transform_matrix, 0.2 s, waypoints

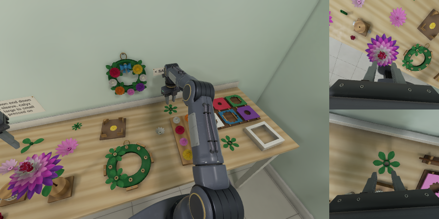R 641 -396 88, 0 0 -100, 8 -100 0, 36. L 447 267 343, 0 0 -100, 20 -98 0, 36. Base. Camera 45 -38 722, 62 -33 -72, -47 -88 0
right matrix: 0.997 0.079 -0.002 0.641 0.079 -0.997 0.003 -0.396 -0.002 -0.003 -1.000 0.088; gripper: 0.036
left matrix: 0.980 0.198 -0.004 0.447 0.198 -0.980 -0.002 0.267 -0.004 0.001 -1.000 0.343; gripper: 0.036
base: 0.000 0.000 0.000

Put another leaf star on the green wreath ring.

right matrix: 0.997 0.079 0.005 0.649 0.079 -0.997 -0.001 -0.406 0.005 0.001 -1.000 0.066
left matrix: 0.980 0.198 -0.004 0.447 0.198 -0.980 -0.003 0.267 -0.005 0.002 -1.000 0.343
